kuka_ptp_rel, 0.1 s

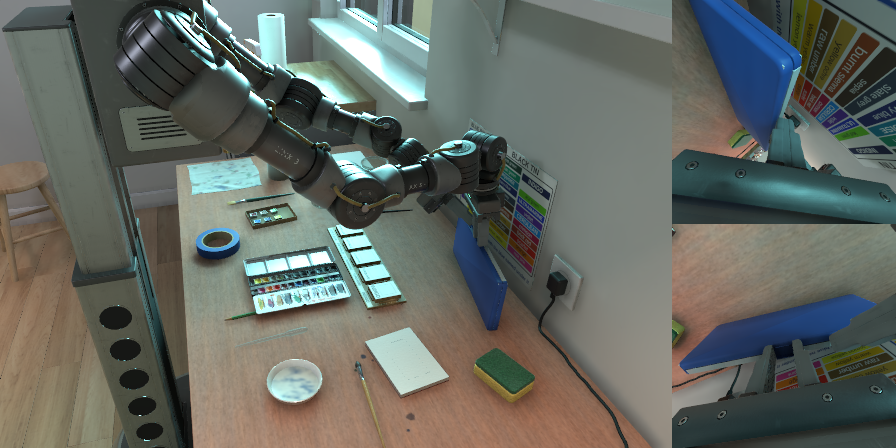R joints 41 -5 -8 57 -17 -93 39, 667 -159 145, 12 -3 -99, 22 98 0, 24. L joints 45 1 -53 47 -27 -5 -35, 677 -91 148, 47 -74 -48, 59 -14 79, 0. Torso joints 853. Base. Camera 94 -1004 786, 23 82 -53, 96 -28 0

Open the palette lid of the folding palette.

R: PTP_REL {A1 2.04, A2 -0.37, A3 1.45, A4 -4.42, A5 0.18, A6 0.10, A7 -0.99}
R: GRIP(13.8)
L: PTP_REL {A1 0.35, A2 -0.77, A3 -0.30, A4 -2.58, A5 0.31, A6 1.57, A7 -0.65}
